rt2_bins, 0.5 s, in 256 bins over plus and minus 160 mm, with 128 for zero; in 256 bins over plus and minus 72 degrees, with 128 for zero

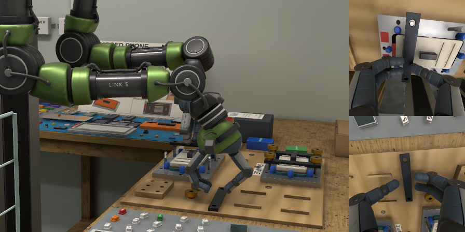R 478 -127 31, 1 0 -100, -100 -2 -1, 28, tips 0 -23 130, 12 22 130, -12 22 131. L 352 143 60, 0 0 -100, -1 -100 0, 10, tips 0 14 129, 12 -14 131, -12 -14 131. Base. Camera 669 -1224 411, -25 95 -20, 97 26 3

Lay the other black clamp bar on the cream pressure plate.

0 128 128 117 128 128 128 196 128 128 128 128 128 128 128 128 128 128 128 118 128 127 129 255 128 128 128 128 128 128 128 128 128 128 128 128
